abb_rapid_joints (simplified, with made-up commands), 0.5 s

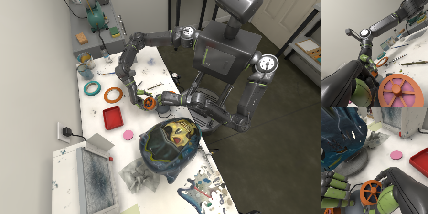R joints 73 65 -66 95 115 -63 33, 480 -212 74, -36 68 -63, 93 23 -29, 44, tips 15 7 125, 16 88 126, 6 44 65, -9 41 58, -21 40 52. L joints 52 11 -53 107 55 -54 1, 429 -159 70, 17 -51 -85, -25 81 -53, 0, tips 21 -45 81, 17 -50 125, 6 -43 74, -10 -41 66, -22 -39 59. Torso joints 233. Base. Camera 757 101 786, -36 -30 -88, -56 83 -5
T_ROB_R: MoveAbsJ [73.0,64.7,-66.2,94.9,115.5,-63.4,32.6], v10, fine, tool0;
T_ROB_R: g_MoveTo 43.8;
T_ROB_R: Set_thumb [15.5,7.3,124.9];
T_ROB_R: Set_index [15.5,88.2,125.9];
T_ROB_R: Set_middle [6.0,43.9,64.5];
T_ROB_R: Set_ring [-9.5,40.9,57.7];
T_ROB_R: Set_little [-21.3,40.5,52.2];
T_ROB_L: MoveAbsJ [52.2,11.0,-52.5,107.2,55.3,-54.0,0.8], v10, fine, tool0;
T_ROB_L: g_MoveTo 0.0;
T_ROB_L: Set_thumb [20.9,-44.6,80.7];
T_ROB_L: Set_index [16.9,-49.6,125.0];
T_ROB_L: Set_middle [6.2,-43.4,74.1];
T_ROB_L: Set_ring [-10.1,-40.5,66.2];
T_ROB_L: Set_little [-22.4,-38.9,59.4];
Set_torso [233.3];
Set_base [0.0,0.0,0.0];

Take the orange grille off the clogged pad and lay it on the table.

T_ROB_R: MoveAbsJ [75.0,63.5,-65.2,91.9,116.2,-66.7,32.4], v50, fine, tool0;
T_ROB_R: g_MoveTo 29.2;
T_ROB_R: Set_thumb [18.0,48.4,115.9];
T_ROB_R: Set_index [19.0,46.9,117.7];
T_ROB_R: Set_middle [6.0,44.9,62.5];
T_ROB_R: Set_ring [-10.5,41.9,56.7];
T_ROB_R: Set_little [-21.0,40.6,51.8];
T_ROB_L: MoveAbsJ [51.1,11.3,-53.6,106.6,54.9,-53.9,0.1], v30, fine, tool0;
T_ROB_L: Set_thumb [20.8,-44.6,80.7];
T_ROB_L: Set_index [18.5,-42.0,122.8];
T_ROB_L: Set_middle [6.4,-43.4,74.5];
T_ROB_L: Set_ring [-10.2,-40.6,66.1];
T_ROB_L: Set_little [-22.4,-38.9,59.3];
Set_base [-0.2,0.0,0.0];
